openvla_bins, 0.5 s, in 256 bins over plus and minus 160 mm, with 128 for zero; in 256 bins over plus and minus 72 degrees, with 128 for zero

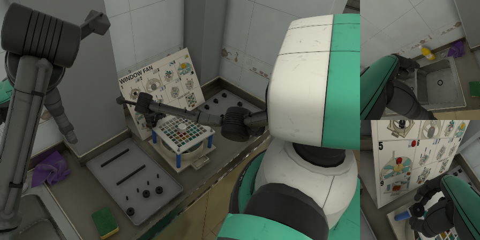R -117 13 1168, -2 73 68, 28 -65 70, 30, tips 15 25 124, 24 70 125, 6 69 125, -10 40 66, -22 39 59. L -231 9 474, 0 73 69, 87 34 -35, 96, tips 15 12 123, 21 -106 124, 4 -106 125, -13 -107 122, -28 -104 102. Base. Camera 1719, 1 -73 -69

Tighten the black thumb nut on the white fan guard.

128 127 128 129 88 90 83 128 128 128 128 128 128 128 129 128 128 128 128 128 128 128 128 128 128 128 128 128 255 128 128 128 128 128 128 128 128 128 128 128 128 128 128 128 128 128 128
